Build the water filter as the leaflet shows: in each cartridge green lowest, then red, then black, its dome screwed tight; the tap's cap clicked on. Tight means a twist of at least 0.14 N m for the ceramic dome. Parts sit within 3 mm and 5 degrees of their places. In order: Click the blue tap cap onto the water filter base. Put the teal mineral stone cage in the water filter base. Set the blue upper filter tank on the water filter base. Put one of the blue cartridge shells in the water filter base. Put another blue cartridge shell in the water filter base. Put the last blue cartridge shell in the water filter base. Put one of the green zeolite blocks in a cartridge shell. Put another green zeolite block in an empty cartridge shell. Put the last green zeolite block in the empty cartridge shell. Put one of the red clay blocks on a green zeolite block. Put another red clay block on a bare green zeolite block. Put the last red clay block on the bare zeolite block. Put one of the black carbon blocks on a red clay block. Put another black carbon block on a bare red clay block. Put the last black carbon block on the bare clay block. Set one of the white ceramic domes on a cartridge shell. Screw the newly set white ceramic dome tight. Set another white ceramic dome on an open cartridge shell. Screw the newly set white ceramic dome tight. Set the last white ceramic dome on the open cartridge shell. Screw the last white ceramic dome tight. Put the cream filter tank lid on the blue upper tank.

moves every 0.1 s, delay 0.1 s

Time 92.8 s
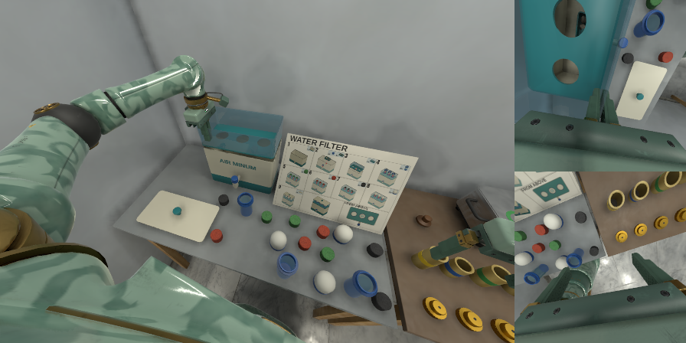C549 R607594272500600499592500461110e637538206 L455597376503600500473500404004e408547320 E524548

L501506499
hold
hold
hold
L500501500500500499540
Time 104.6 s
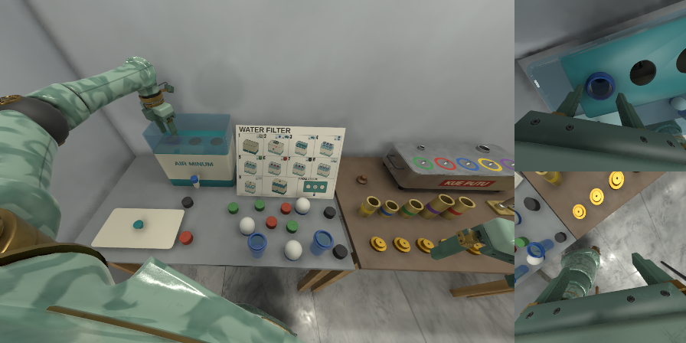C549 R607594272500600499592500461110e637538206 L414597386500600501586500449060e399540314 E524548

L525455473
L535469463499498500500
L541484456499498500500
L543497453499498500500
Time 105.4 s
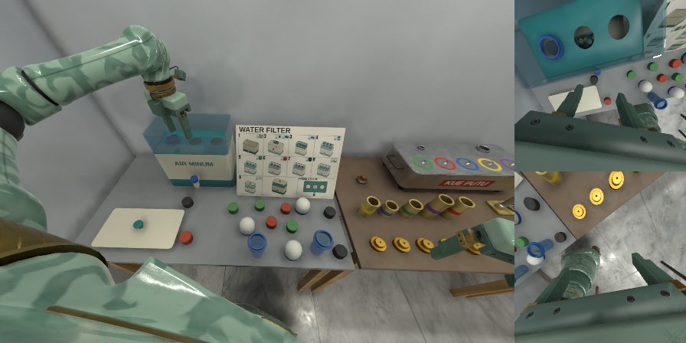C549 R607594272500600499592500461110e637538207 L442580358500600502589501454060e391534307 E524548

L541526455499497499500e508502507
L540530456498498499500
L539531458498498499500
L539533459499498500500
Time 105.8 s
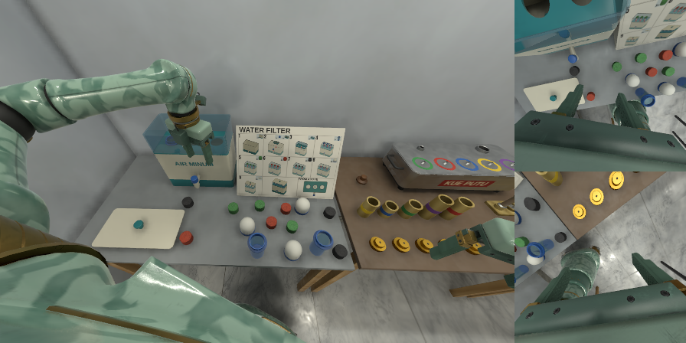C549 R607594273500600499592500461110e637538207 L459591341500600501590501457060e393536310 E524548

L539533459499498500500
L539533458499498499500
L539533458499498499500
L538533458499498499500
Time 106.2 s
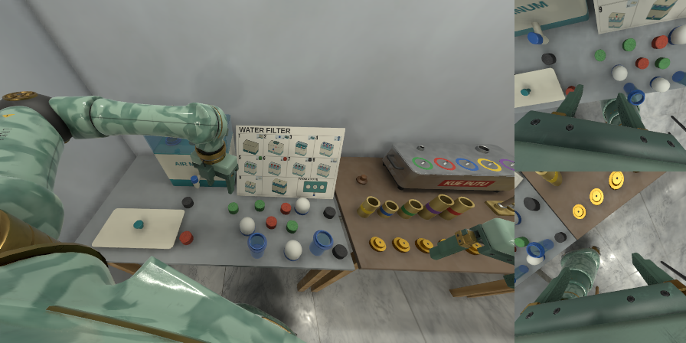C549 R607594272500600499592500461110e636538207 L475605325499600501592501460060e404541318 E524548

L538533458499498499500
L537533460500498499500
L535531463500498500500
L529528469
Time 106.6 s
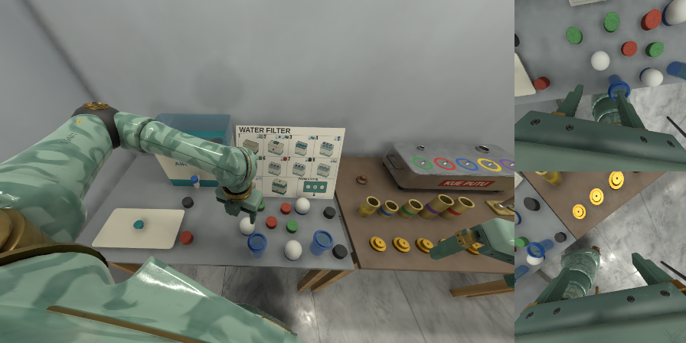C549 R607594272500600499592500461110e636538207 L491618308500600500593500463060e423550326 E524548

L521524477499499499500
L512517487
L504508494
hold
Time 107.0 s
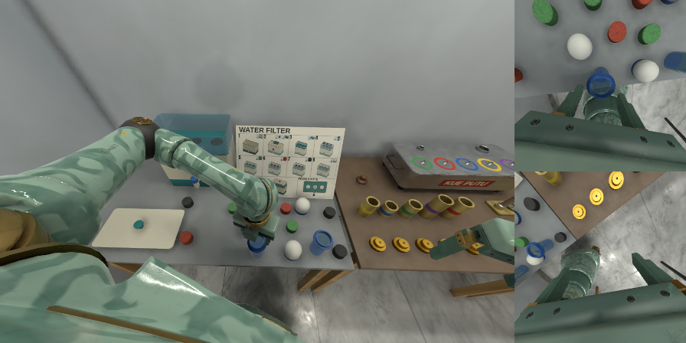C549 R607594272500600499592500461110e636538207 L501628299500600500593500464060e436559327 E524548

hold
L500499500
hold
hold
L500499500
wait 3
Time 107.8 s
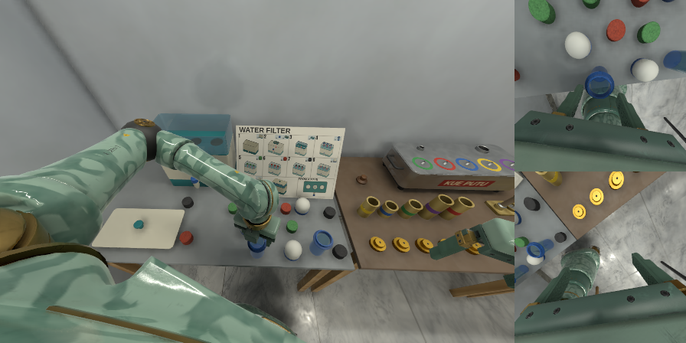C549 R607594272500600499592500461110e636538207 L501629298500600500593500464060e436559327 E524548

L499507500500500500506
L498514501
L498517501
L499514500
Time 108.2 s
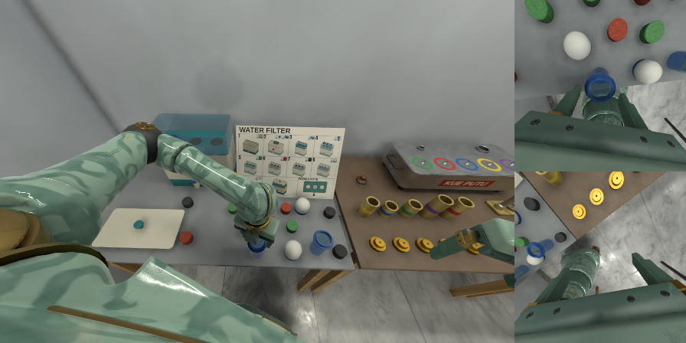C549 R607594272500600499592500461110e636538207 L501632298500600500593500464066e436561326 E524548

L500508499
hold
hold
hold
L500500500500500500460
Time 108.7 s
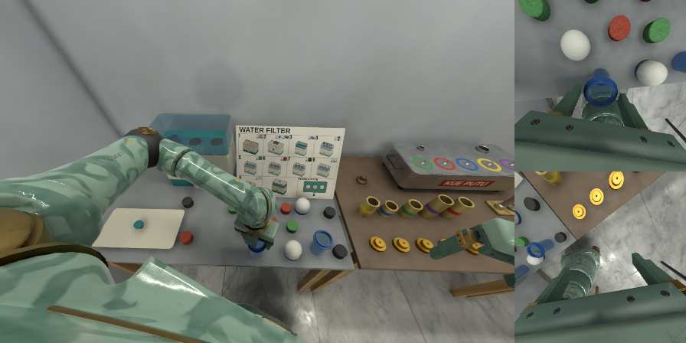C549 R607594272500600499592500461110e636538207 L501635298500600500593500464066e435563325 E524548

L500500500500500500460
L500500500500500500460
L500499500500500500490
L500492500500500500490
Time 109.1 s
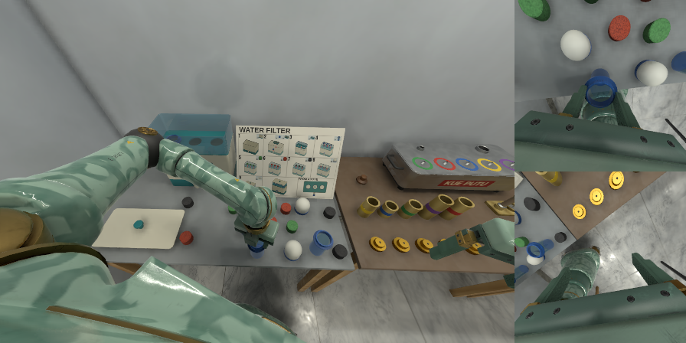C549 R607594272500600499592500461110e636538207 L501636298500600500593500464049e435563325 E524548

L500479501500500500490
L499464505
L497453512
L495446519
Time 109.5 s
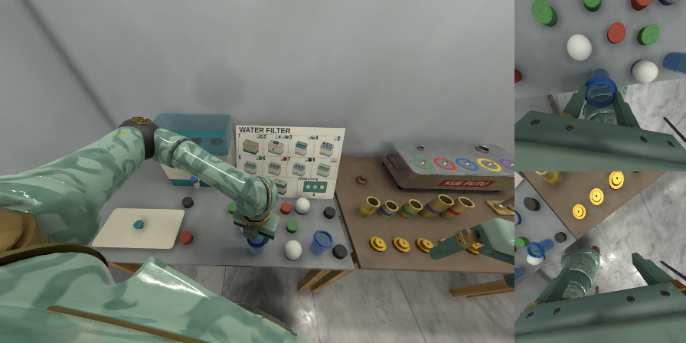C549 R607594272500600499592500461110e636538207 L500625300500600500593500464049e435558327 E524548

L495444524
L494444527
L494445529
L494445530
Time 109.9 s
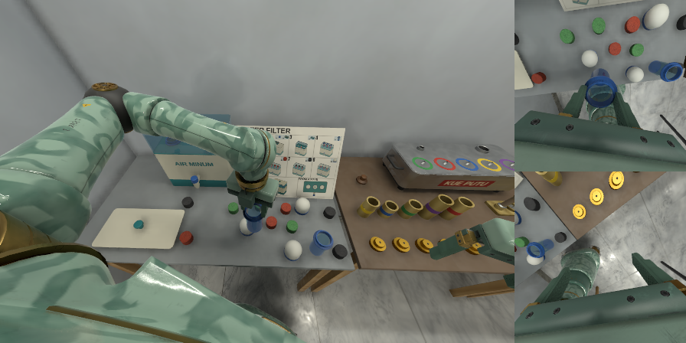C549 R607594272500600499592500461110e636538207 L498602310500600500593499464049e429541329 E524548

L494445531
L494445531
L494445531501500500500
Re500500501 L492447532e493476494
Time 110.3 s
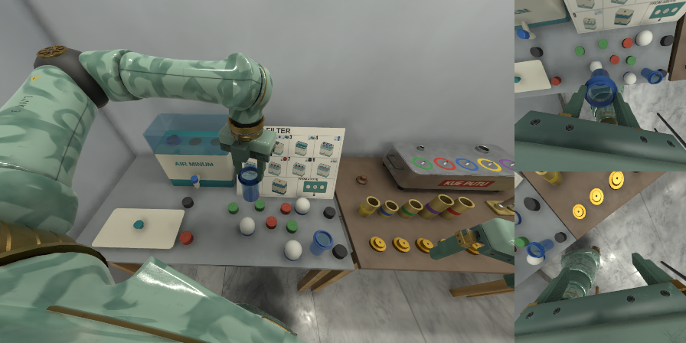C549 R607594272500600499592500461110e636538207 L496579323500600499593499464049e423526327 E524548

L488450534
L482455537
L475461540
L467470542
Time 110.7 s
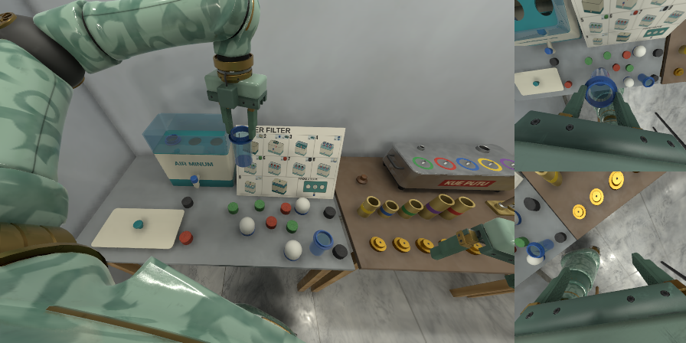C549 R607594272500600499592500461110e636538207 L489559338501600500593499464049e420517323 E524548

L461481544
L457490544
L454498543
L453503542501500501500
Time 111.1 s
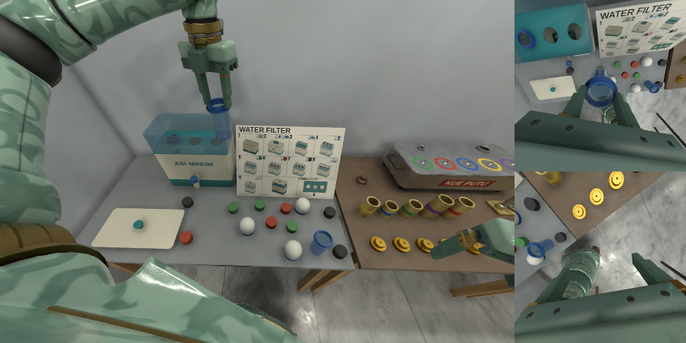C549 R607594272500600499592500461110e636538206 L473551355501600499593499464049e413515320 E524548

L453505541
L453507541
L453511541
L455519539
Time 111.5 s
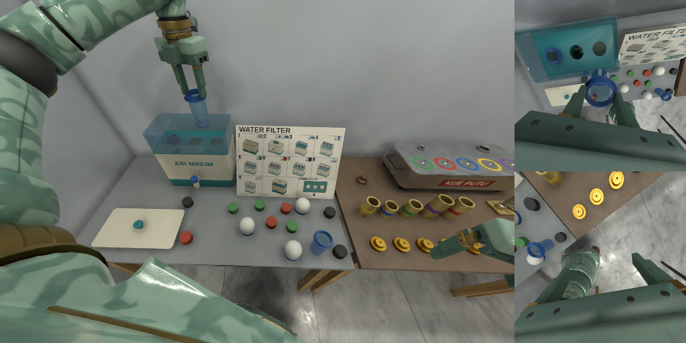C549 R607594272500600499592500461110e637538207 L453553372501600499593499464049e409519319 E524548

Re500500499 L459529536e501523505
L467540528
L479549518
L490546509
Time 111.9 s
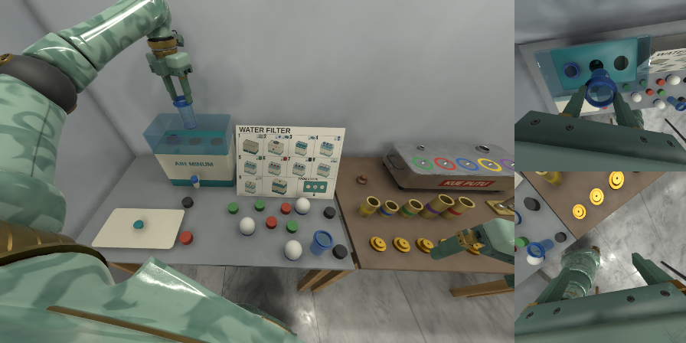C549 R607594272500600499592500461110e637538206 L437566385501600499593499464049e410528321 E524548

L496538503
L499525500
L500512500
hold
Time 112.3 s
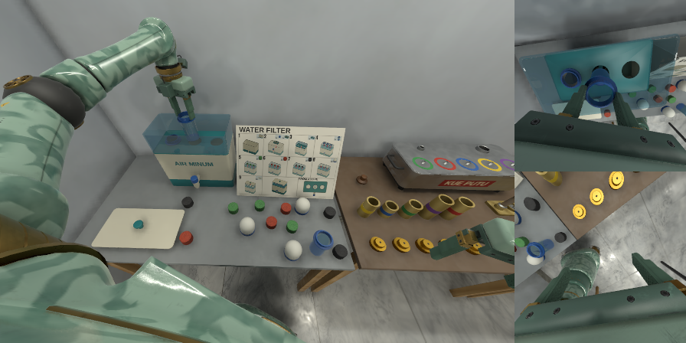C549 R607594272500600499592500461110e637538207 L436580386500600500593500464049e408535320 E524548

hold
L501499499
L501502499
L501507500501500500500
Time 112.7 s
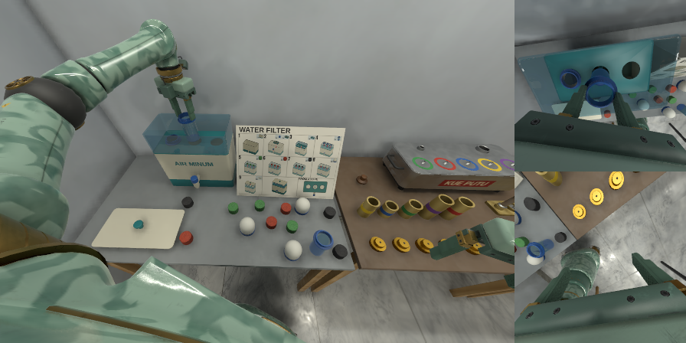C549 R607594272500600499592500461110e637538207 L436581387500600500593500464049e408536321 E524548

L501511501
L500513500
L500516500500500499500
L500521500
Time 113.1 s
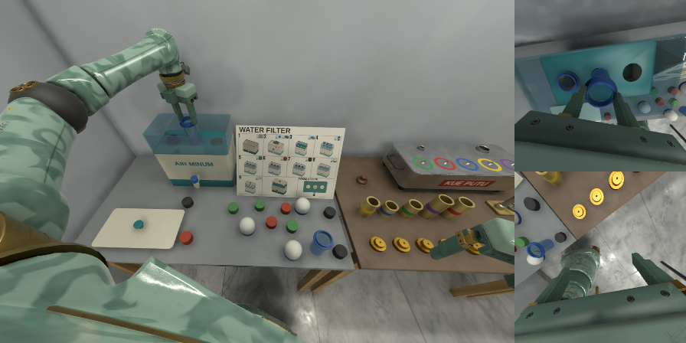C549 R607594272500600499592500461110e636538207 L436585387500600501593500464049e408537320 E524548

L500525500
L500529499
L500529499
L500527500
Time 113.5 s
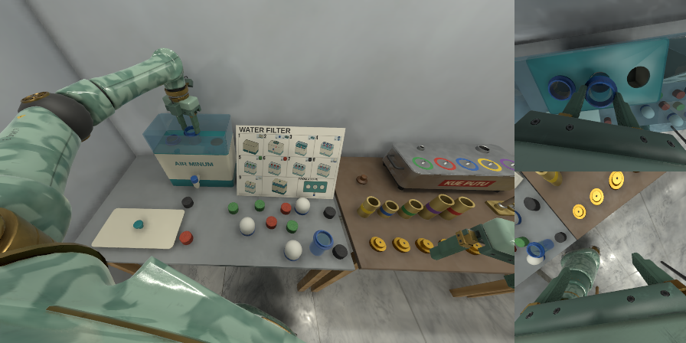C549 R607594272500600499592500461110e636538207 L436597387500600500593500464049e407542320 E524548

L500521500
L500516499
L500510499
L500504500
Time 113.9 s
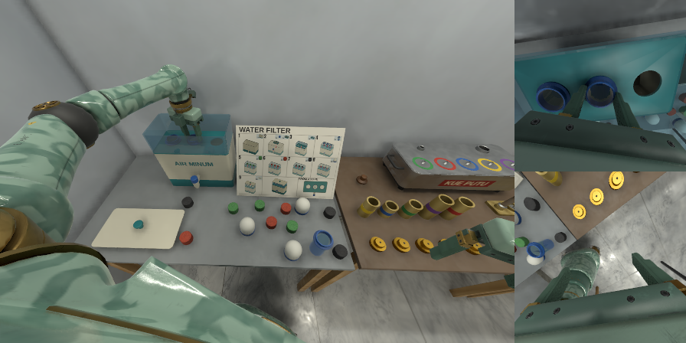C549 R607594272500600499592500461110e636538207 L436605387501600500593500464049e408546320 E524548

hold
hold
L500500499500500500517
L500497499
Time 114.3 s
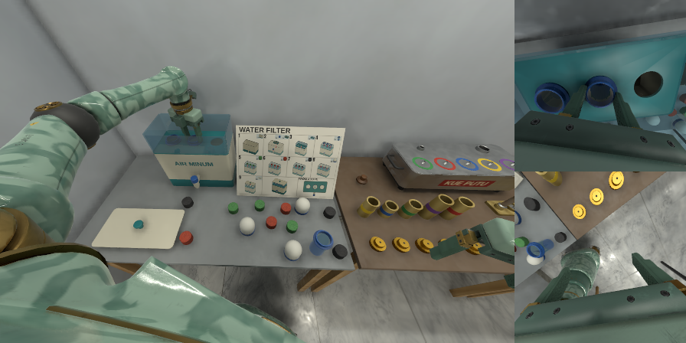C549 R607594272500600499592500461110e636538207 L436606387500600501593500464049e408546320 E524548

L500484499
L501469499
L506454495
L513447489
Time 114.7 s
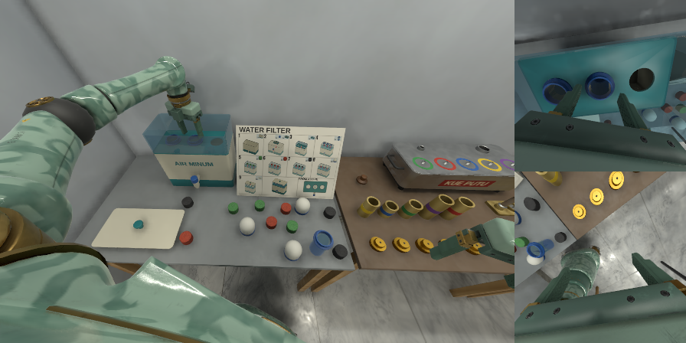C549 R607594272500600499592500461110e637538207 L437597386500600501593500464066e407544320 E524548

L525452479
L537463470
L547478464
L552490460
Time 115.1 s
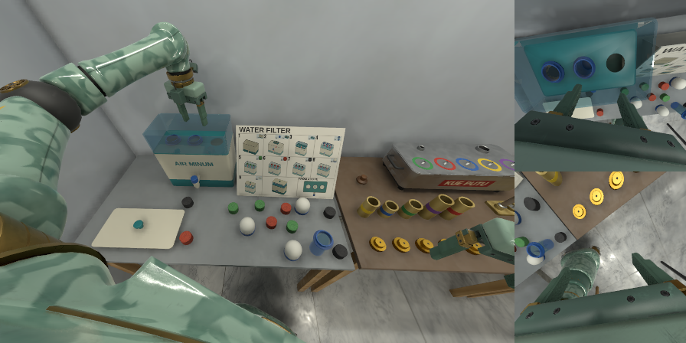C549 R607594272500600499592500461110e637538207 L449579378500600501593500464066e406536319 E524548

L553499459
L553505459
L553510459
L553514459499500500500
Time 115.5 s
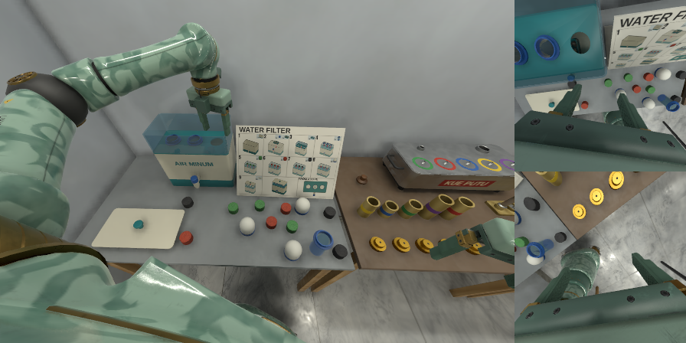C549 R607594272500600499592500461110e637538207 L471580362500600501593500464066e409534321 E524548

L552518460
L551522461
L548526462
L548529462
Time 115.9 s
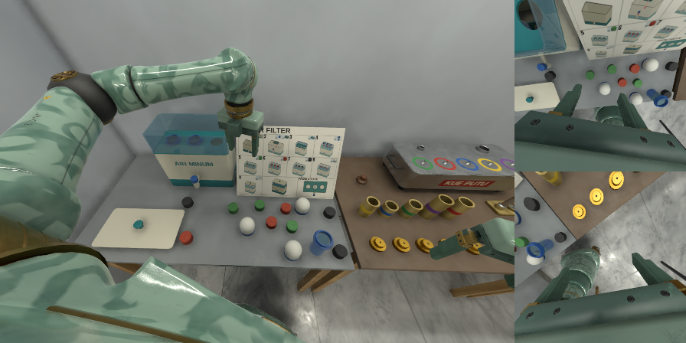C549 R607594272500600499592500461110e636538207 L492588346499600501593501464066e421535326 E524548

L548529463499500499500
L547529464
L547529464
L547530464
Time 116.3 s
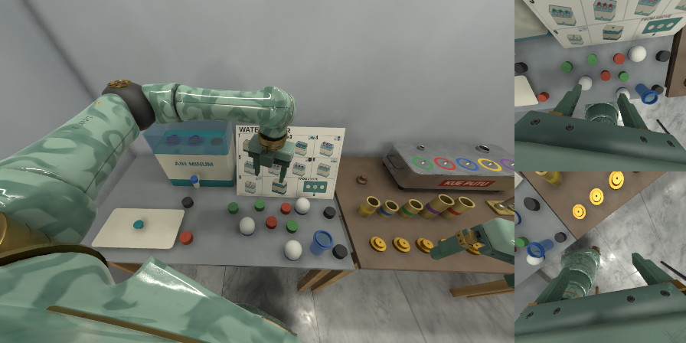C549 R607594272500600499592500461110e636538207 L512600332500600500593501464066e437540330 E524548

L548530463
L547530463
L547530464
L546530465
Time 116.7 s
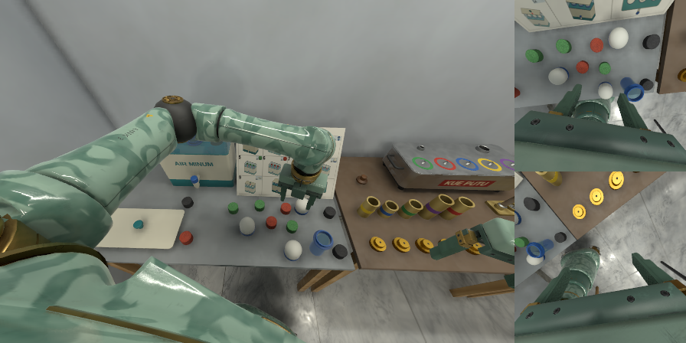C549 R607594272500600499592500461110e636538207 L531612317500600500593501464066e458547329 E524548

L545529465
L541528468
L531524476499500499500
L520520485
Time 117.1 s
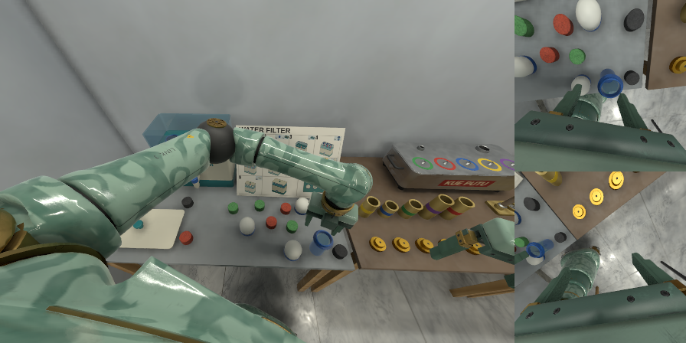C549 R607594272500600499592500461110e636538207 L549624304500600500593501464066e478555322 E524548

L510512493
hold
hold
hold
L500507500
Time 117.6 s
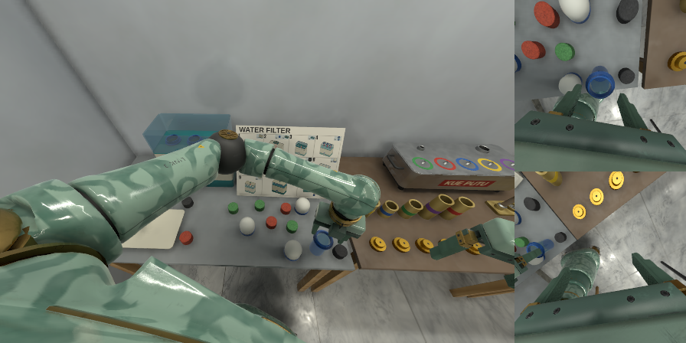C549 R607594272500600499592500461110e636538207 L553628301500600500593500464066e484559318 E524548

L500515501
L500517500
L500513500
L500508500
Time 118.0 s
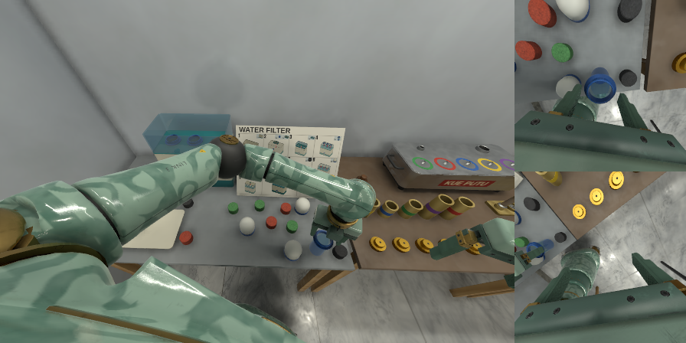C549 R607594272500600499592500461110e636538207 L553633302500600499593500464066e484562316 E524548

hold
hold
hold
L499499500501500500460
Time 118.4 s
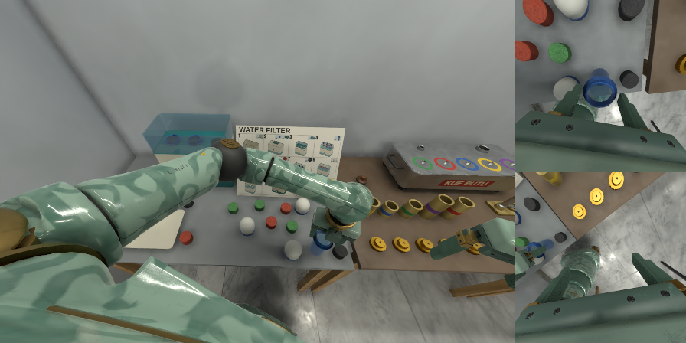C549 R607594272500600499592500461110e636538207 L553635302500600500593500464066e484563316 E524548

L499499500501500500460
L500499500500500500460
L500500499500500500490
L499492500500500500490
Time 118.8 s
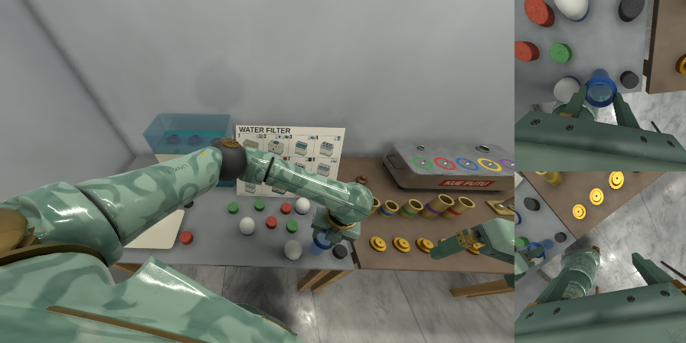C549 R607594272500600499592500461110e636538207 L553635302500600500593500464048e484563316 E524548

L498478501500500500490
L492463507
L483453515e482473519
L474449523e473470522
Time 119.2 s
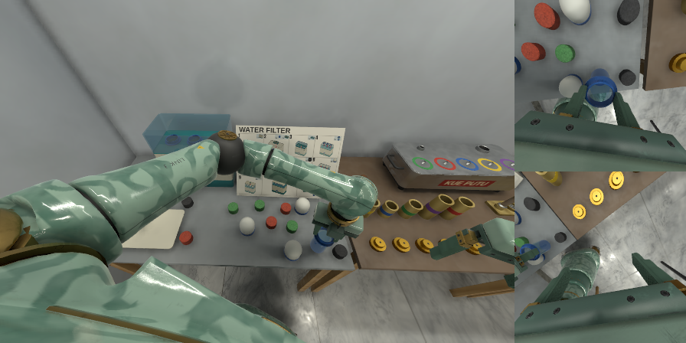C549 R607594272500600499592500461110e636538207 L552627303500600500593500464048e483558319 E524548

L469450528
L466451531
L464452532
L463454533
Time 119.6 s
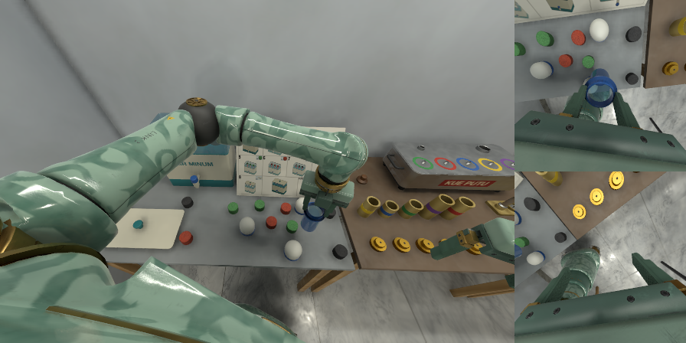C549 R607593272500600499592500461110e636538206 L540606313501600500593499464048e469545327 E524548

L463454534
L464455533
L464454533
L463454533e466476499
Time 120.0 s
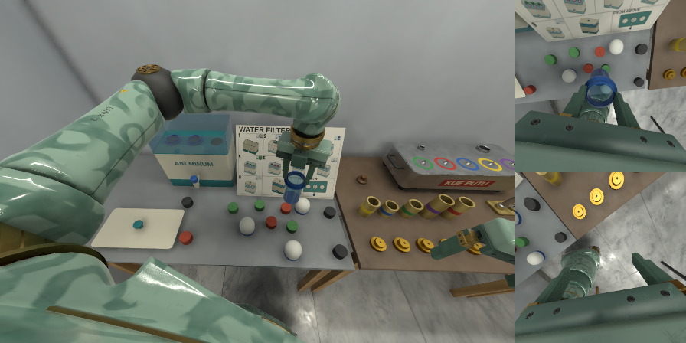C549 R607594272500600499592500461110e636538206 L525588327501600500593499464048e452532330 E524548

L463454534e468478497
L463455534e470478495
L463455534e474479494
L461457535
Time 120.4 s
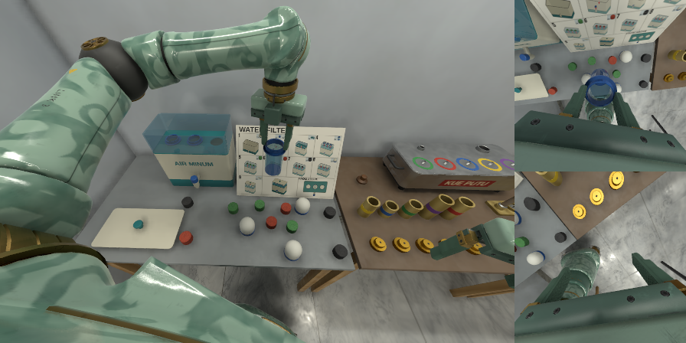C549 R607594272500600499592500461110e637538207 L512571338501600500593499464048e439523329 E524548

L460460536
L458466538
L456472541
L454479543
